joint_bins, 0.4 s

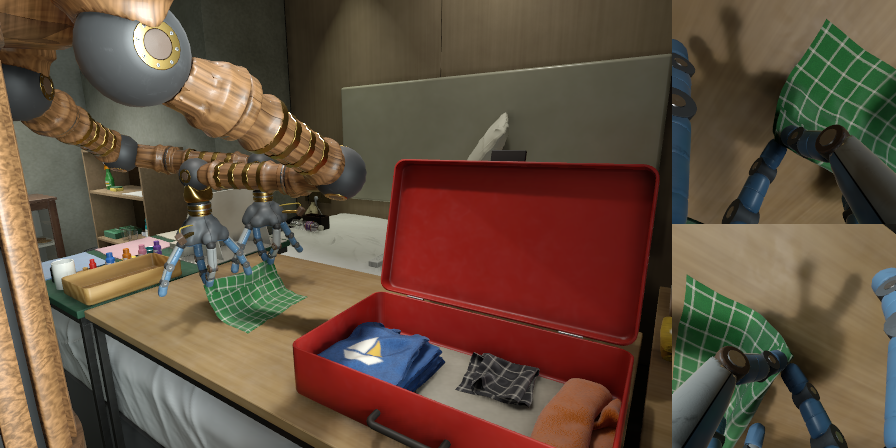R joints 3 65 -97 106 64 -91 30, 420 194 108, 0 0 -100, 26 97 0, 0, tips 0 -9 178, 116 0 177, 0 10 177, -116 0 177. L joints 49 71 -101 105 69 -85 142, 640 200 108, 0 0 -100, -12 -99 0, 0, tips 0 9 179, 123 0 175, 0 -10 179, -116 0 177. Torso joints 397. Base. Camera -184 -768 502, 75 63 -23, 64 -77 -4

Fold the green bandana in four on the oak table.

119 126 127 116 126 133 126 0 128 128 128 128 128 128 128 128 128 128 128 128 134 125 124 125 124 132 121 0 128 128 128 128 128 128 128 128 128 128 128 128 128 128 128 128
